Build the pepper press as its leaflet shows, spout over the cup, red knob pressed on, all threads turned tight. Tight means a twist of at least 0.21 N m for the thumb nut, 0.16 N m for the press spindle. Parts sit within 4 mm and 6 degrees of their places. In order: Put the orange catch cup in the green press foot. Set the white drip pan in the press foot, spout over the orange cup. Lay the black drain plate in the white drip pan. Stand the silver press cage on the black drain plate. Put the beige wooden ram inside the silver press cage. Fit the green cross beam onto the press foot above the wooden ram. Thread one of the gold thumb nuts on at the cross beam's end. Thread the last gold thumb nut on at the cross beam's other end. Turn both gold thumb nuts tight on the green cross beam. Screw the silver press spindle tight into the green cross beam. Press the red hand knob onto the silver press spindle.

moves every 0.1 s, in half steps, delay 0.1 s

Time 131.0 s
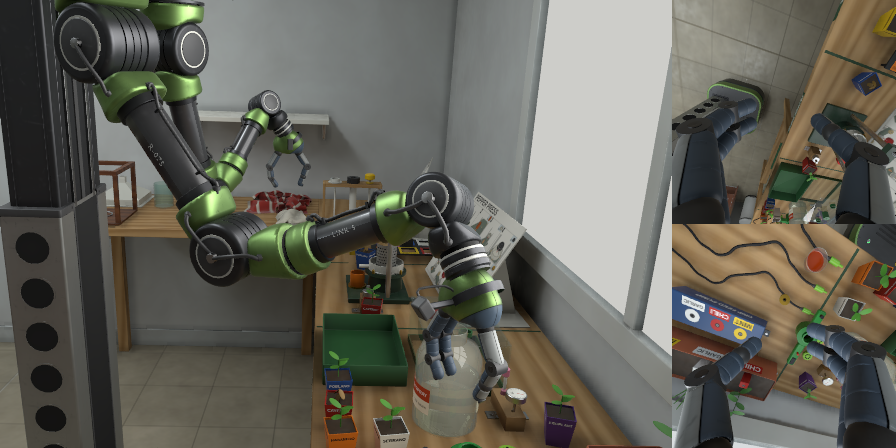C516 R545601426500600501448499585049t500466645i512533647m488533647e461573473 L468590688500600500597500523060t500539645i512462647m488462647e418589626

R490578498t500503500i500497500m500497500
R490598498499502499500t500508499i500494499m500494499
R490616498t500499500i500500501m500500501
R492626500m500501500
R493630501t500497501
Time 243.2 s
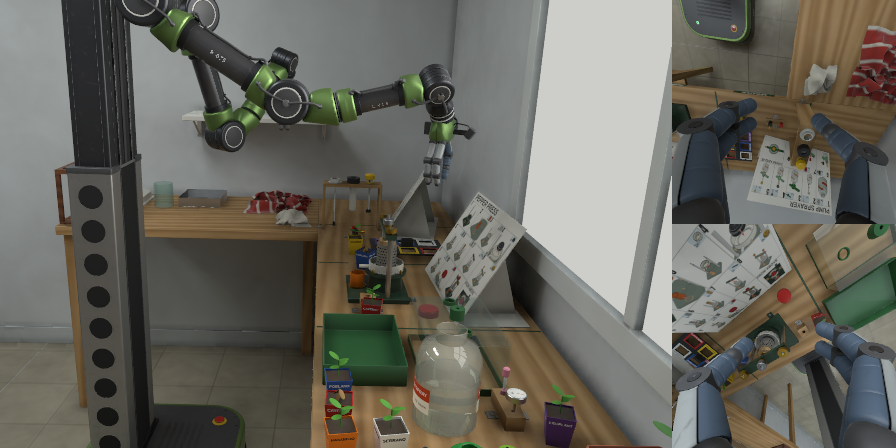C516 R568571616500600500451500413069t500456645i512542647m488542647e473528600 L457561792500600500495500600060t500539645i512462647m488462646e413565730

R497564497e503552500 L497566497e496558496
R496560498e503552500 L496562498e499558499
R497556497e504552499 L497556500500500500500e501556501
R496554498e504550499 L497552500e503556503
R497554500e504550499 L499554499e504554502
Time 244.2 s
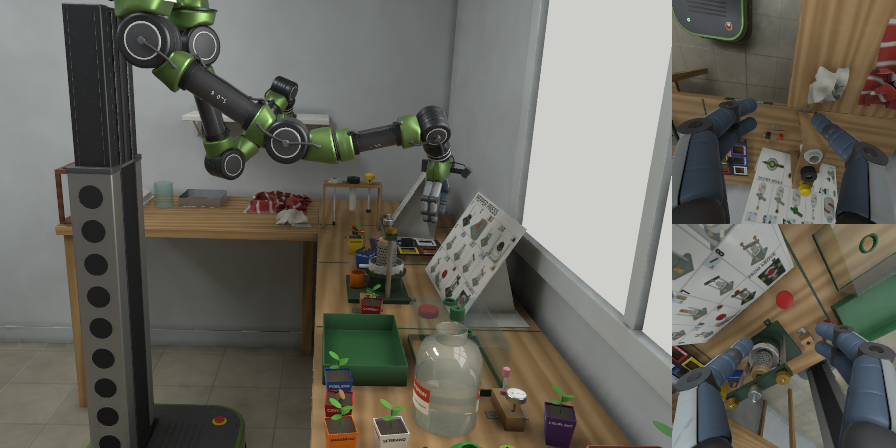C516 R568595616500600500451500413069t500456645i512542647m488542647e473550600 L457585792500600500495500600060t500539645i512462647m488462646e412588729

R496552498e504550499 L499552499e503554503
R497550500e503550500 L497550500e503554503
R497554500e503550500 L497552500e501554501
R497554500e503548500 L496552498e501554501
R497552497e504548499 L497552497e503554500
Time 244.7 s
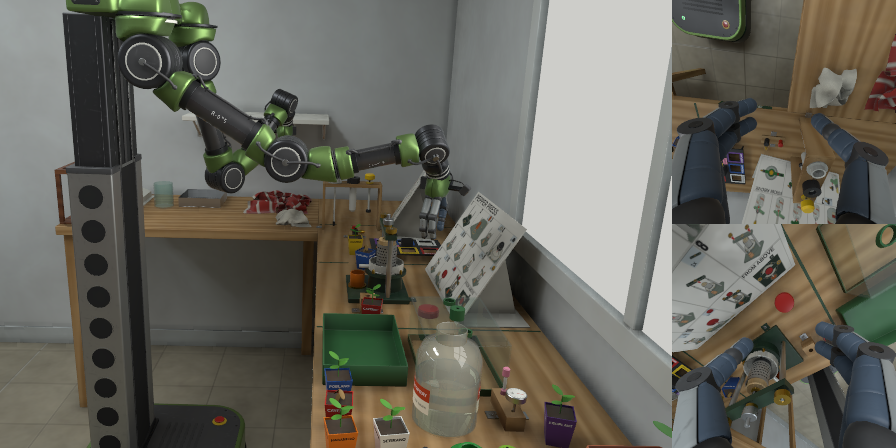C516 R568606616500600500451500413069t500456645i512542647m488542647e473561600 L457596792500600500495500600060t500539645i512462647m488462646e412599729

R497552497e504550499 L497552497e503554500
R497552497e504550499 L499554499e503554500
R497552500e503550500 L499552499e503554503
R497554500e503550500 L499554499e501554501
R497552500e503550500 L499552499e501554501
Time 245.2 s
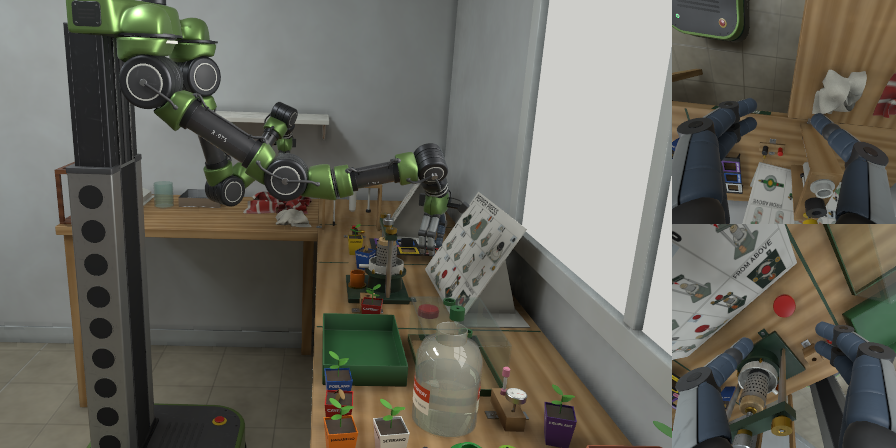C516 R568617616500600500451500413069t500456645i512542647m488542647e473572600 L457607792500600500495500600060t500539645i512462647m488462646e412610729

R496554498e503550500 L497554500e501554501
R497552497e503550500 L497552500e501554501
R497552497e504550499 L497552500e501554501
R499550499e504548499 L499550499e504554502
R497550500e503550500 L499550499e504554502
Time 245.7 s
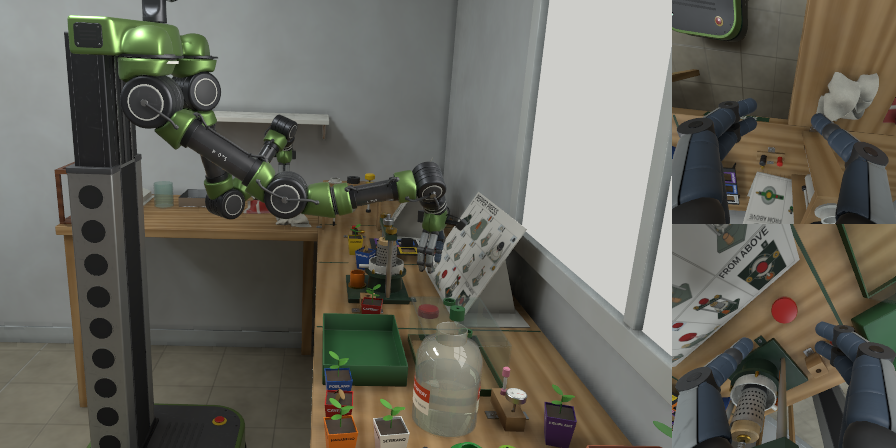C516 R568628616500600500451500413069t500456645i512542647m488542647e473583600 L457618792500600500495500600060t500539645i512462647m488462646e412621729

R497546500e503550500 L499546499e506554503
R497540500e504548499 L497540497e508550506
R499530499e504536499 L497530497e508540506
R499518499 L497518497
hold
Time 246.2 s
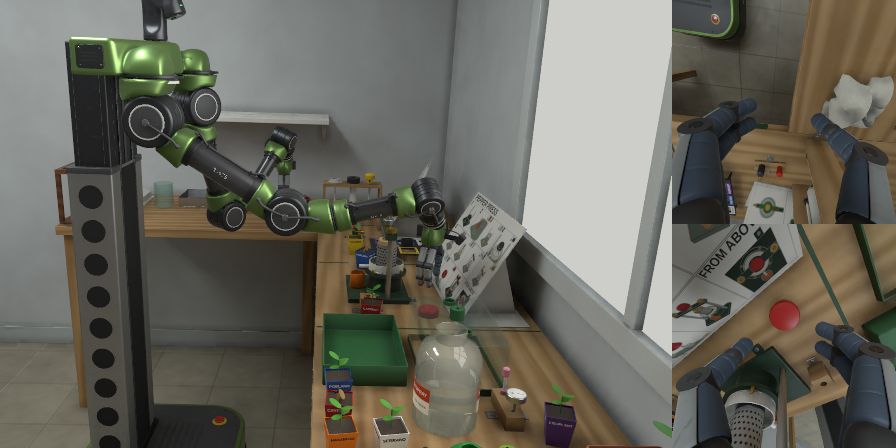C516 R568636616500600500451500413069t500456645i512542647m488542647e473592600 L457626792500600500495500600060t500539645i512462647m488462646e413630730

hold
R496500498
hold
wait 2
R497516497
R499532496501500501500
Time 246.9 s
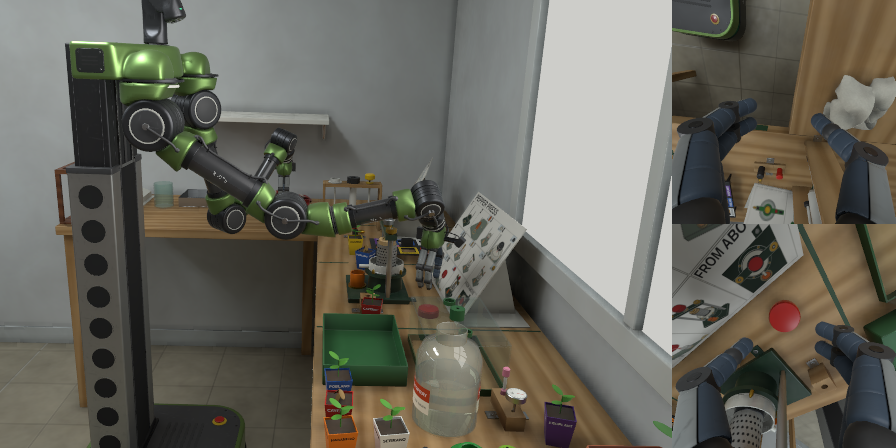C516 R568637616500600500451500413069t500456645i512542647m488542647e473593600 L457627792500600500495500600060t500539645i512462647m488462646e413630730

R500550494
R500554494
R499552496
R497544497
hold
